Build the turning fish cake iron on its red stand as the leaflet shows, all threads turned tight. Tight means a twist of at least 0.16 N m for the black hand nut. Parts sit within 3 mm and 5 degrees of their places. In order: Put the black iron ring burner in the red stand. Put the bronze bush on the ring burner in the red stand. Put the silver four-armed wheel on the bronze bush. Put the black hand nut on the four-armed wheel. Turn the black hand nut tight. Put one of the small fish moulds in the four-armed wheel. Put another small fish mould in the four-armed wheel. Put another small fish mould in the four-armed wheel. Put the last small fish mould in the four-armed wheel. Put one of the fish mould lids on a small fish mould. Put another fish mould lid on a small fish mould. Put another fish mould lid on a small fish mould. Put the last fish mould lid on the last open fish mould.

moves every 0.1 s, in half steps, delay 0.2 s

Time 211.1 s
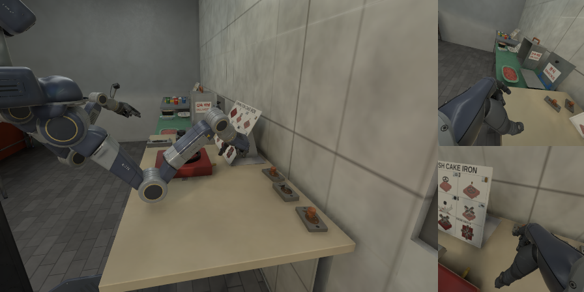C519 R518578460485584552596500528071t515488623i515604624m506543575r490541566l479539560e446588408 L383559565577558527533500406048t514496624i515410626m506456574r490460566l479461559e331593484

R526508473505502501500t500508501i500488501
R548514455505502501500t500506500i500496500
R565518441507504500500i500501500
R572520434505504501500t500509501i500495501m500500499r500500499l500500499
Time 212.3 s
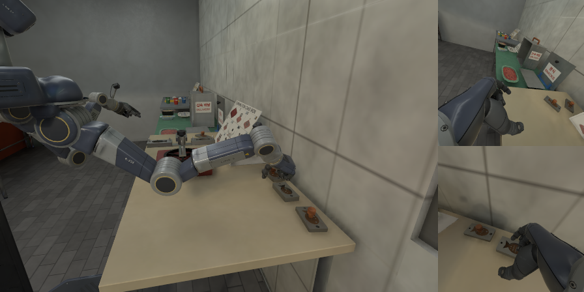C519 R556589428489588546597501522048t515504625i515590626m506544574r490541566l479539560e462574397 L384559565577558527533500406048t514496624i515410626m506456574r490460566l479461559e331593484

R534508468483504494500
R516502484491502496500
R504498495
hold
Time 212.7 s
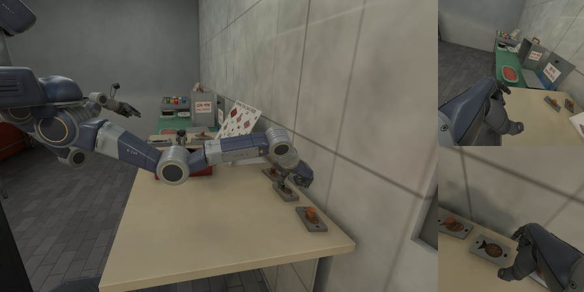C519 R566593418493595532598501520050t515502625i515591625m506544574r490540566l478539560e469563392 L384559565577558527533500406048t514496624i515410626m506456574r490460566l479461559e331593484

hold
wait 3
R497496502
hold
hold
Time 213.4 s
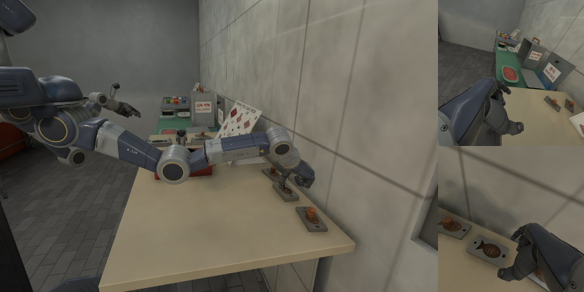C519 R567592418494595531598500520050t515502625i515591625m506544574r490540566l478539560e469562392 L384559565577558527533500406048t514496624i515410626m506456574r490460566l479461559e331593484

R496498500
hold
R496502505
R495510519497500499500
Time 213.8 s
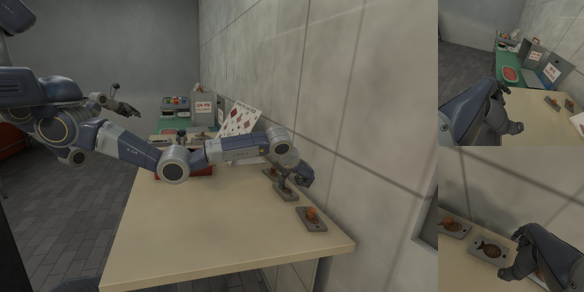C519 R567592418494595531598500520050t515502625i515591625m506544574r490540566l478539560e469562392 L384559565577558527533500406048t514496624i515410626m506456574r490460566l479461559e331593484

R491526536
R489540548
R489546548t500506500i500492500
R492542533t500511500i500488500
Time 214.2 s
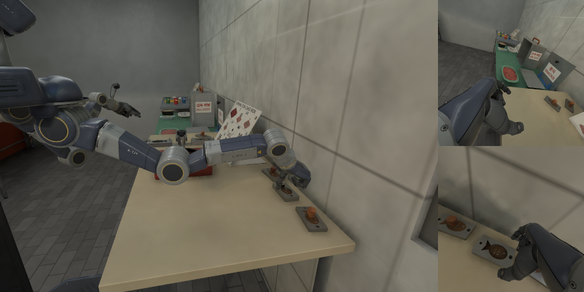C519 R566597424494595530598500520050t515502625i515591625m506544574r490540566l478539560e468564395 L384559565577558527533500406048t514496624i515410626m506456574r490460566l479461559e331593484

R494528517t500510500i500488500
Rt500510500
Rt500498500i500499500
Rt500504499i501493499m500500499r500500499l500500499
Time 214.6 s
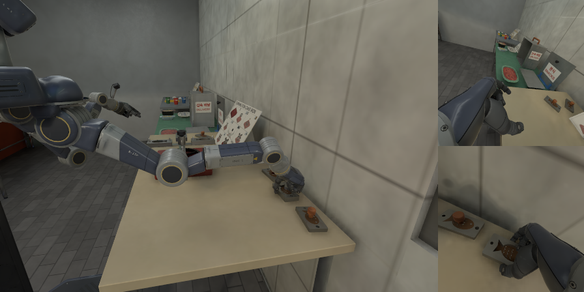C519 R565605430494595530598500520035t515512625i515581625m506544574r490540566l479539560e466567398 L384559565577558527533500406048t514496624i515410626m506456574r490460566l479461559e331593484

Rt500511498i501486498m500500497r500500497l501500497
Rt501517498i502482498
Rm500500497r500500497l501501497
Rt501519497i502481497m500500497r500500497
Rm500500497r500500497l500500498
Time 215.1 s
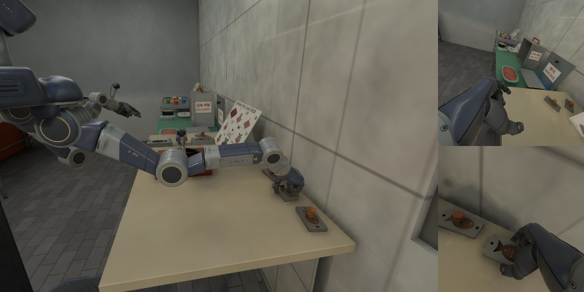C519 R565605430494595530598500520033t515513624i515579625m506544572r490540564l479539557e466567398 L384559565577558527533500406048t514496624i515410626m506456574r490460566l479461559e331593484

Rm500500497r500500497l500500498
Rm500500497r500500497l500500498
hold
R499496498m500500497r500501498l500501498
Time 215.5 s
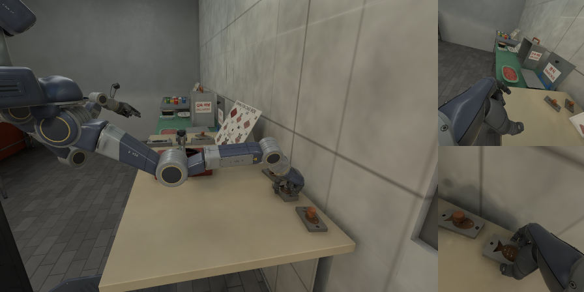C519 R565605430494595530598500520033t515513624i515578625m506544568r491540560l479540554e466567398 L384559565577558527533500406048t514496624i515410626m506456574r490460566l479461559e331593484

hold
Rm500501497r499501498
hold
R495494499t502519498r499501499l500501499
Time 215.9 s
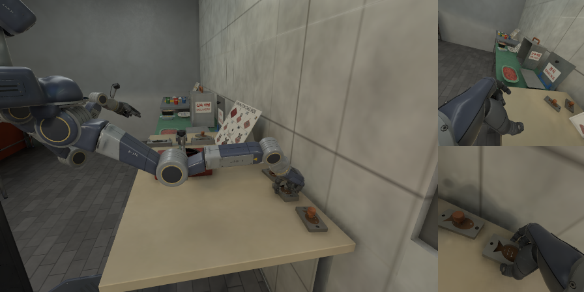C519 R565605430494595530598500520033t515513624i515578625m506544564r491541557l479541552e466567398 L384559565577558527533500406048t514496624i515410626m506456574r490460566l479461559e331593484

R493482500
R486464504
R466448513t502519497r500502499
R442442520
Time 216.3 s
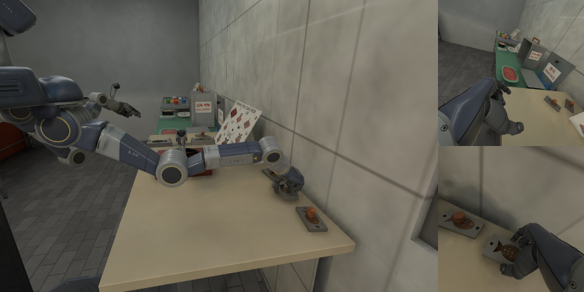C519 R564603430494595530598500520033t515513624i515578625m506545563r490542556l478542551e466567398 L384559565577558527533500406048t514496624i515410626m506456574r490460566l479461559e331593484

R426444525
R419446527498500501500
R415450529
R415452529499500503500
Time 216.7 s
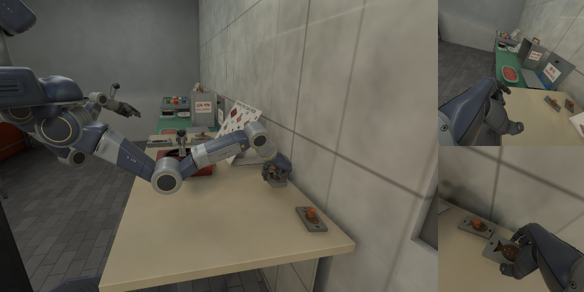C519 R552592435495595530598500520033t516513624i515578625m506545563r490543556l478542551e461575400 L384559565577558527533500406048t514496624i515410626m506456574r490460566l479461559e331593484

R415452529
R414452532
R412454531
R412458531499500503500e484512512
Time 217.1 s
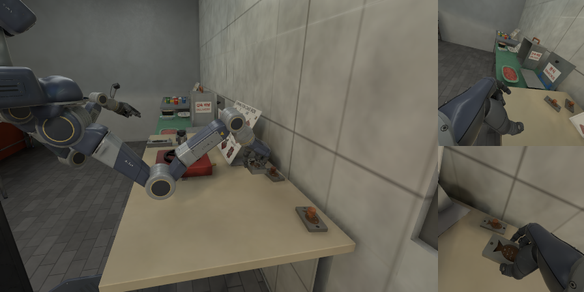C519 R534582441494596529598500519033t516513624i515578625m506545563r490543556l478542551e454582403 L384559565577558527533500406048t514496624i515410626m506456574r490460566l479461559e331593484

R413460530
R412460531
R410464532
R410468532498500501500
